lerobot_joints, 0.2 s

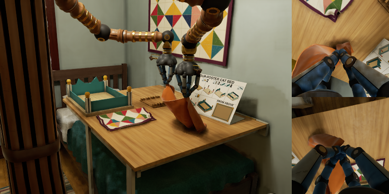R joints 34 82 -115 96 78 -67 -59, 661 -131 276, 0 0 -100, -57 82 0, 0, tips 0 -9 178, 8 1 180, -4 5 181, -16 1 176. L joints 35 57 -82 79 57 -90 -58, 753 177 275, 0 0 -100, 17 98 0, 4, tips 0 6 182, 6 -5 182, 1 -17 179, -11 0 181. Torso joints 652. Base. Camera -214 -1116 645, 51 81 -29, 85 -53 2
{"right_j1.pos": 34.4, "right_j2.pos": 81.6, "right_j3.pos": -114.6, "right_j4.pos": 96.2, "right_j5.pos": 77.8, "right_j6.pos": -66.7, "right_j7.pos": -58.7, "right_grip.pos": 0, "right_thumb_x.pos": 0.0, "right_thumb_y.pos": -9.2, "right_thumb_z.pos": 178.3, "right_index_x.pos": 8.3, "right_index_y.pos": 1.3, "right_index_z.pos": 180.4, "right_middle_x.pos": -4.1, "right_middle_y.pos": 5.4, "right_middle_z.pos": 181.4, "right_ring_x.pos": -16.1, "right_ring_y.pos": 1.2, "right_ring_z.pos": 176.0, "left_j1.pos": 35.2, "left_j2.pos": 57.4, "left_j3.pos": -82.3, "left_j4.pos": 79.4, "left_j5.pos": 56.6, "left_j6.pos": -90.5, "left_j7.pos": -58.3, "left_grip.pos": 2, "left_thumb_x.pos": 0.0, "left_thumb_y.pos": 5.9, "left_thumb_z.pos": 181.8, "left_index_x.pos": 6.3, "left_index_y.pos": -5.2, "left_index_z.pos": 182.1, "left_middle_x.pos": 0.6, "left_middle_y.pos": -17.3, "left_middle_z.pos": 178.7, "left_ring_x.pos": -11.2, "left_ring_y.pos": -0.2, "left_ring_z.pos": 181.3, "t1.pos": 652.1, "forward.pos": 0.0, "left.pos": 0.0, "turn_left.pos": 0.0}

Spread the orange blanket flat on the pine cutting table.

{"right_j1.pos": 35.6, "right_j2.pos": 82.3, "right_j3.pos": -114.2, "right_j4.pos": 98.6, "right_j5.pos": 77.5, "right_j6.pos": -67.5, "right_j7.pos": -55.5, "right_grip.pos": 0, "right_thumb_x.pos": 0.0, "right_thumb_y.pos": 15.5, "right_thumb_z.pos": 160.7, "right_index_x.pos": -30.5, "right_index_y.pos": 0.1, "right_index_z.pos": 149.2, "right_middle_x.pos": 0.3, "right_middle_y.pos": -35.3, "right_middle_z.pos": 150.8, "right_ring_x.pos": 12.7, "right_ring_y.pos": 0.2, "right_ring_z.pos": 155.3, "left_j1.pos": 34.8, "left_j2.pos": 58.1, "left_j3.pos": -81.8, "left_j4.pos": 80.0, "left_j5.pos": 57.2, "left_j6.pos": -91.3, "left_j7.pos": -58.9, "left_grip.pos": 0, "left_thumb_x.pos": 0.0, "left_thumb_y.pos": -26.4, "left_thumb_z.pos": 161.6, "left_index_x.pos": -37.8, "left_index_y.pos": 0.0, "left_index_z.pos": 150.4, "left_middle_x.pos": -0.3, "left_middle_y.pos": 18.4, "left_middle_z.pos": 153.5, "left_ring_x.pos": 29.0, "left_ring_y.pos": -0.3, "left_ring_z.pos": 149.6, "t1.pos": 652.3, "forward.pos": 0.0, "left.pos": 0.0, "turn_left.pos": 0.0}
